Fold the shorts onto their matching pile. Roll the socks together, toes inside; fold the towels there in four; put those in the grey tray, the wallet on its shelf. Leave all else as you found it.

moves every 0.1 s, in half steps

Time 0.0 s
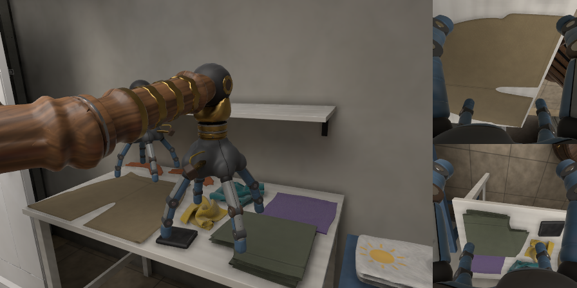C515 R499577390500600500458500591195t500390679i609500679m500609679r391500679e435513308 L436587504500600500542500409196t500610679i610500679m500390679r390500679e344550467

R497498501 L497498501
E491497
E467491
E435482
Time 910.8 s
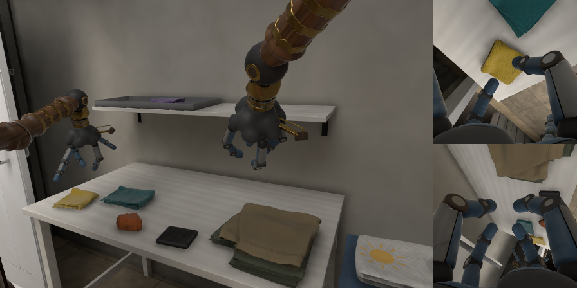C515 R524553433498579562401506489046t500467679i533500679m500533679r467500679e549440306 L366594534493598519591514460041t500530679i646500658m500470679r354500658e347539420

L481564499487474505500
L484564499487474505500
L487564498488476504500
L492566497490482503500
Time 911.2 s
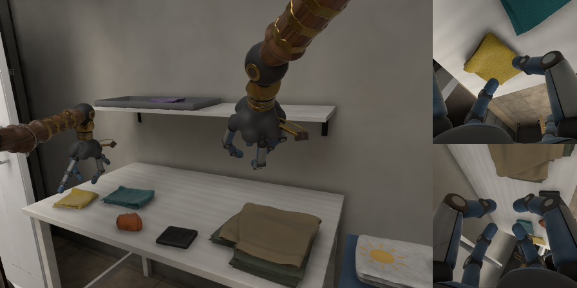C515 R524553433498579562401506489046t500467679i533500679m500533679r467500679e549440306 L362608534487599507596515477041t500530679i646500658m500470679r354500658e346539428

L496566500492486502500
L496560500
L497552499
L499540498
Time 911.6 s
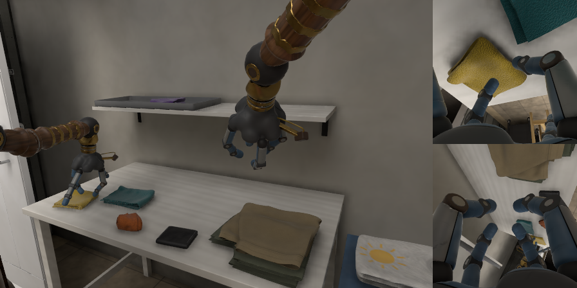C515 R524553433498579562401506489046t500467679i533500679m500533679r467500679e549440306 L362622534485599502597515483041t500530679i646500658m500470679r354500658e345538433

L499528498
L497514499
hold
hold
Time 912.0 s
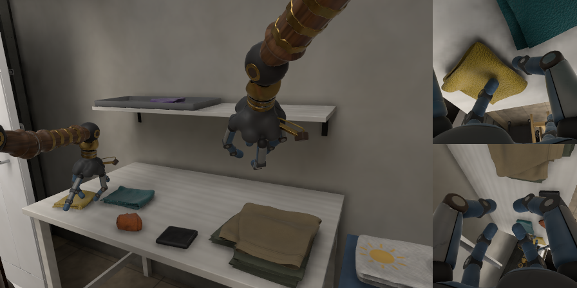C515 R524553433498579562401506489046t500467679i533500679m500533679r467500679e549440306 L362626534485599502597515483041t500530679i646500658m500470679r354500658e345538433

hold
L496504500
L494508501
L494508501500498500500
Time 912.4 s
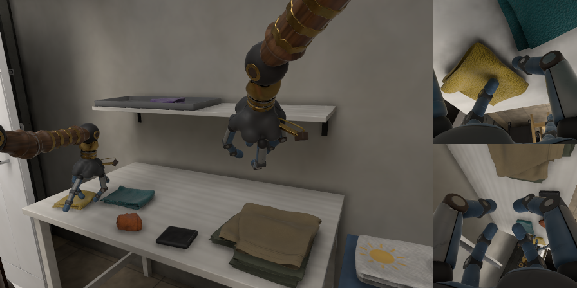C515 R524553433498579562401506489046t500467679i533500679m500533679r467500679e549440306 L362627534485599503597515483041t500530679i646500658m500470679r354500658e345538433

L493508499
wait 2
L497500499
hold
Lm500499501
L497502499
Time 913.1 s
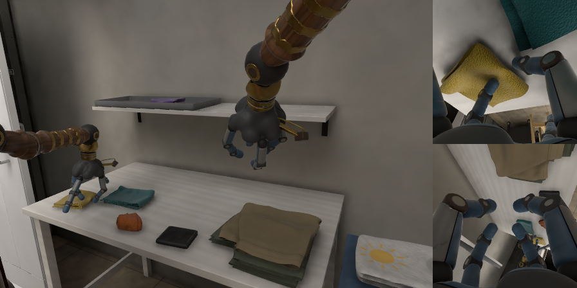C515 R524553433498579562401506489046t500467679i533500679m500533679r467500679e549440306 L361628534485599502597515484040t500530679i646500658m500471678r354500658e345538434

hold
L497502499m500498501
L497502499
L496504500
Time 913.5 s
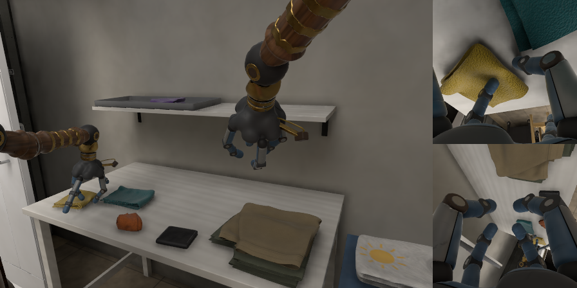C515 R524553433498579562401506489046t500467679i533500679m500533679r467500679e549440306 L361629534485599502597515484040t500530679i646500658m500471679r354500658e345538434

hold
L497502499m500497501
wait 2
L497502499m500496502
L497504499
hold
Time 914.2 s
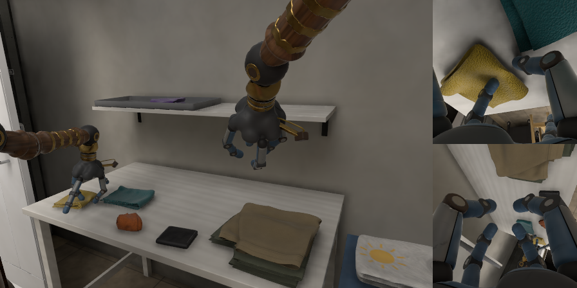C515 R524553433498579562401506489046t500467679i533500679m500533679r467500679e549440306 L361629534485599502597515484040t500530679i646500658m500471678r354500658e345538434

hold
L497504499m500496502
hold
Lm500495502
L496504497
Lm501495502
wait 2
Lt500495500m500503501
L496504500501502502500m500504501
L495504498502502504500t500495500
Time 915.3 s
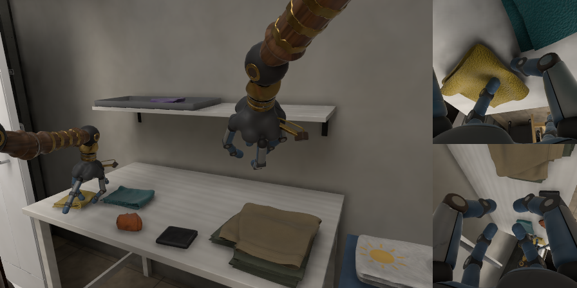C515 R524553433498579562401506489046t500467679i533500679m500533679r467500679e549440306 L360629534483599503597517483032t500526679i646500658m499474679r354500658e345538434

L496504497502500504500t500495500m501505500
L496504497500500504500t500495500m501505500
L495504498501500506500t500495500m501505500
L496504500501500506500t500495500m501500500
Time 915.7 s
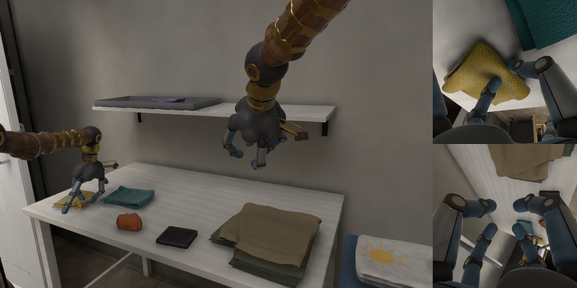C515 R524553433498579562401506489046t500467679i533500679m500533679r467500679e549440306 L359629534479598504596522483022t500520679i646500658m500479679r354500658e345538434

L497506499501500506500t500495500m500499500
L496506497502500508500t500495500
L495504498503500510500t500495500
L495504498501500511500t500495500
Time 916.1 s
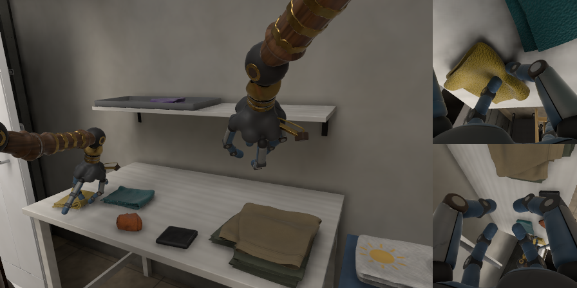C515 R524553433498579562401506489046t500467679i533500679m500533679r467500679e549440306 L359630534473596505595528484017t500515679i646500658m499479678r354500658e346538435

L495504498501500511500t500494500
L495504498502500508500t500494499
L495506498t500494499
Lt500496499
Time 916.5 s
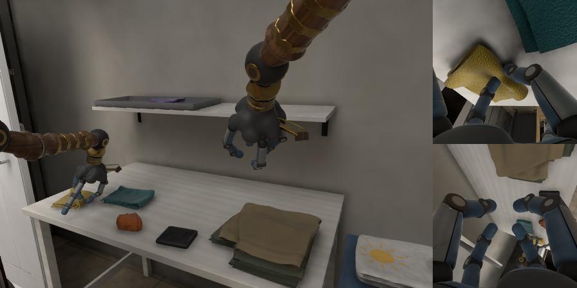C515 R524553433498579562401506489046t500467679i533500679m500533679r467500679e549440306 L359630534467594506593533484015t500509680i646500658m500475679r354500658e346537435

Lt500494496i499500501m500510495r502500502
Lt500489493i495500504m500519491r508500506
Lt500485490i492500507m500524487
Li492500506m500523488r508500506
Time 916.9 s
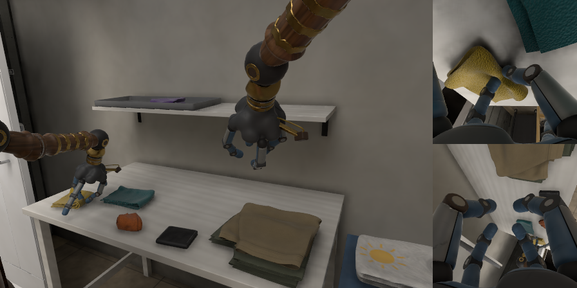C515 R524553433498579562401506489046t500467679i533500679m500533679r467500679e549440306 L358630534467594506593533484007t500505677i640500662m501478678r362500663e346537435

L497504499t500487492i492500506r508500506
L497506499i492500506r508500505
Li492500505r508500505
Li492500505r508500505
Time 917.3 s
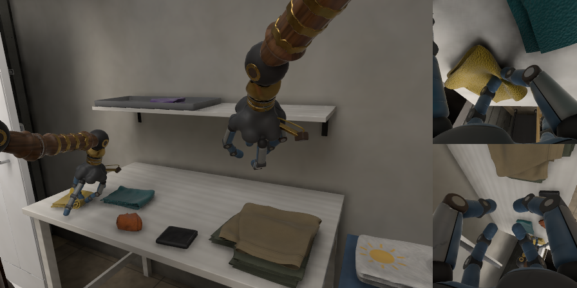C515 R524553433498579562401506489046t500467679i533500679m500533679r467500679e549440306 L358630534467594506593534484005t500503676i632500669m501479678r370500669e346537436

Li492500505r508500505
Li492500505r508500504
Li493500504r508500504
Li496500502r507500504
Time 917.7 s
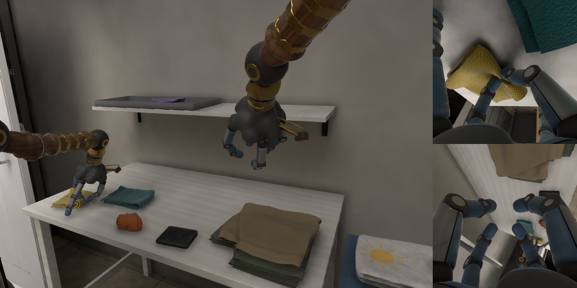C515 R524553433498579562401506489046t500467679i533500679m500533679r467500679e549440306 L358630534467594506593534484005t500503676i621500675m501479678r380500675e346537436

L496494500500500500500r505500503
L493482499i498500500
L491468500499500503500i498500501
L488450499500500504500i497500501
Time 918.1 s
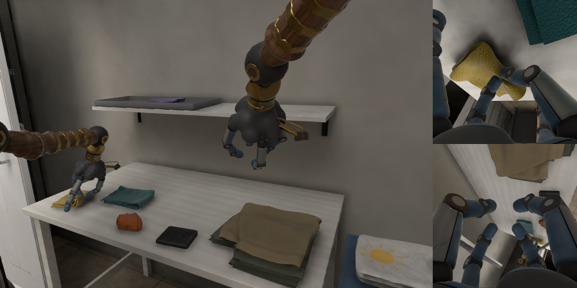C515 R524553434498579562401506489046t500467679i533500679m500533679r467500679e549440306 L357625535465594506592535484004t500503676i619500676m501480678r384500677e346538435

L489438501500502504500i497500501
L489436501500504504500
L489434506500508504500
L490436507500512504500
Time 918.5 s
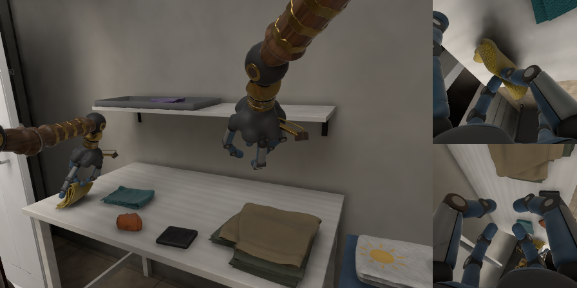C515 R524553433498579562401506489046t500467679i533500679m500533679r467500679e549440306 L355610536463593509590538480004t500503676i616500677m501480678r384500677e346538431

L492436511500512504500
L493436513499514503500
L494438514499516503500
L494438514499516503500
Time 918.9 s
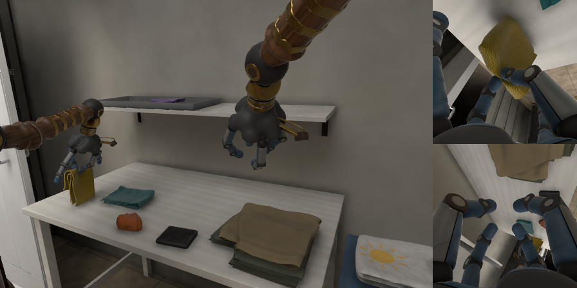C515 R524553433498579562401506489046t500467679i533500679m500533679r467500679e549440306 L354598538463592513587539471004t500503676i616500677m500480678r384500677e346538431

L496440513501516502500
L495442512503518501500
L497448511504522500500
L497454511506524499500
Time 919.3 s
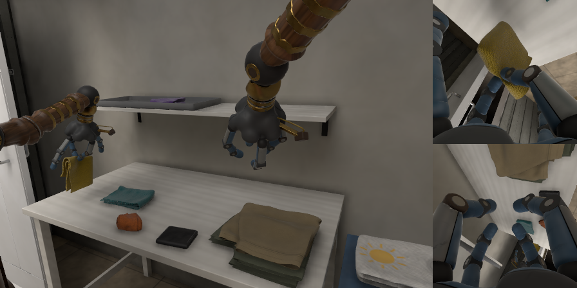C515 R524553433498579562401506489046t500467679i533500679m500533679r467500679e549440306 L354585541465592520582540459004t500503676i616500677m500480678r384500677e346538430

L497458511508524498500
L497458511507522496500
L498460510505522497500
L498462510505524497500
